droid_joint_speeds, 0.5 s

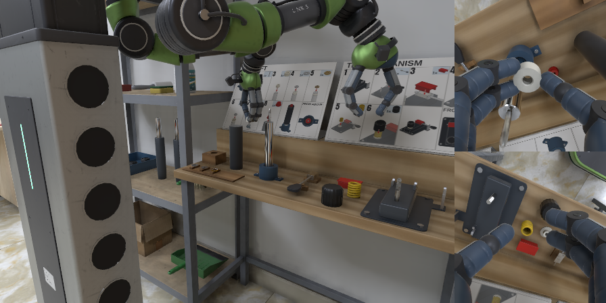R joints 25 -15 121 -23 -74 -145, 372 -400 264, 0 0 -100, -50 86 0, 30, tips 0 -24 145, 12 23 147, -12 23 147. L joints -42 11 85 -39 -103 -83, 451 -26 212, 0 -1 -100, 48 88 -1, 17, tips 0 17 145, 12 -18 146, -12 -16 146. Torso joints 817. Base. Camera -339 -568 337, 75 61 -24, 63 -78 -1

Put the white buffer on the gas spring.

[0.00, 0.00, 0.00, 0.00, 0.00, 0.00, 0.76, 0.000, 0.000, 0.000, 0.000, 0.000, 0.000, 0.000, 0.000, 0.000, 0.01, 0.29, -0.23, 0.02, -0.04, -0.04, 0.98, 0.000, 0.000, 0.000, 0.000, 0.000, 0.000, 0.000, 0.000, 0.000, 0.000, 0.000, 0.000, 0.000]
